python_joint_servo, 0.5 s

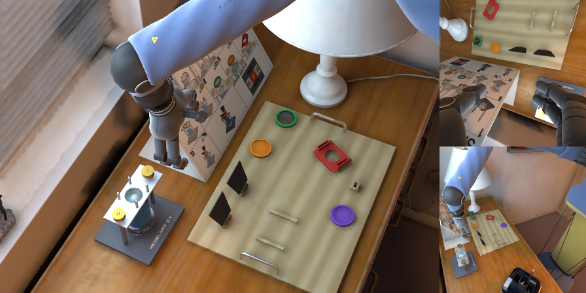R joints 102 31 -131 81 -73 6 44, 852 -404 981, -7 -31 -95, -7 95 -30, 95, tips 0 -65 177, 15 54 178, -15 52 178. Torso joints 856. Base. Camera 406 408 2222, 24 -53 -81, -92 -39 -1
arm.servo_j([1.777, 0.535, -2.289, 1.407, -1.278, 0.113, 0.775])
arm.gripper.move(0.095)
arm.move_thumb(0.000, -0.065, 0.177)
arm.move_index(0.015, 0.054, 0.178)
arm.move_middle(-0.015, 0.052, 0.178)
torso.move(0.856)
base.move(0.000, 0.000, 0.000)

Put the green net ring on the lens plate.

arm.servo_j([1.785, 0.537, -2.433, 1.413, -1.274, 0.060, 0.402])
arm.gripper.move(0.071)
arm.move_thumb(0.000, -0.047, 0.175)
arm.move_index(0.015, 0.046, 0.177)
arm.move_middle(-0.015, 0.045, 0.177)
torso.move(0.857)
